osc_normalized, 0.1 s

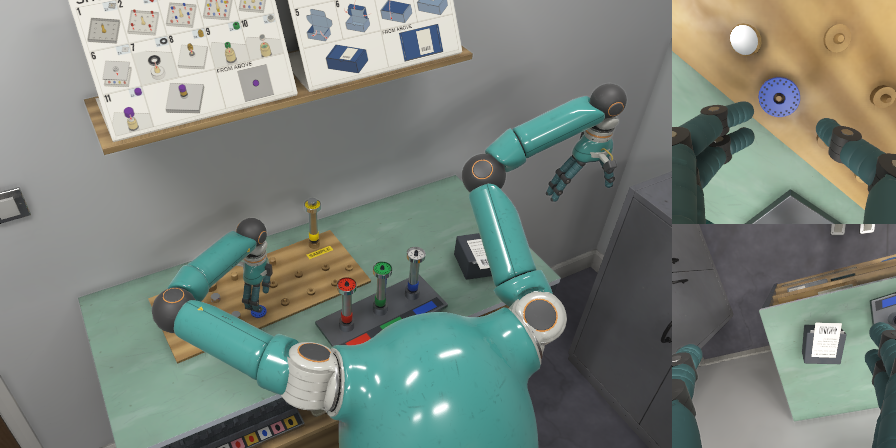R 341 -490 406, 0 0 -100, 0 100 0, 126, tips 0 -75 146, 12 74 147, -12 74 147. L 505 273 73, 0 -1 -100, 82 -57 0, 48, tips 0 34 146, 12 -31 146, -12 -31 147. Base. Camera -671 374 1376, 72 -19 -67, -26 -96 -1

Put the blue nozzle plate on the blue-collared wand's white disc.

[0.000, 0.000, 0.000, 0.000, 0.000, 0.000, -1.00, 0.000, 0.000, 0.000, 0.000, 0.000, 0.000, 0.000, 0.000, 0.000, -0.001, 0.005, -0.005, 0.000, 0.000, 0.000, 0.19, 0.000, 0.000, 0.000, 0.000, 0.000, 0.000, 0.000, 0.000, 0.000, 0.000, 0.000, 0.000]
